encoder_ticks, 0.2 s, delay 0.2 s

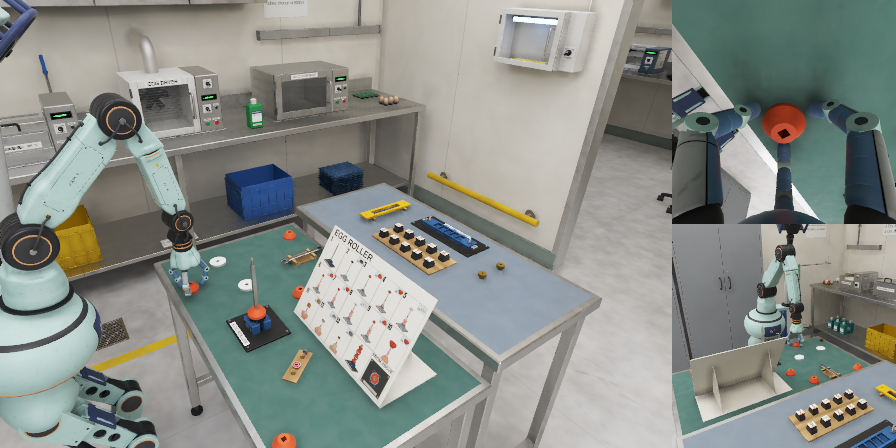R joints -5 30 130 -4 11 64, 341 36 14, 1 0 -100, 59 -81 1, 61, tips 0 -39 146, 34 19 146, -34 20 146. Torso joints 262. Base. Camera 78 -1210 902, 49 73 -48, 83 -55 1
1986,2389,3525,1998,2176,2771,61,0,-39,146,34,19,146,-34,20,146,262,0,0,2048

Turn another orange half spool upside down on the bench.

1987,2397,3524,2002,2166,2766,44,0,-33,147,29,17,147,-31,18,147,262,0,0,2048
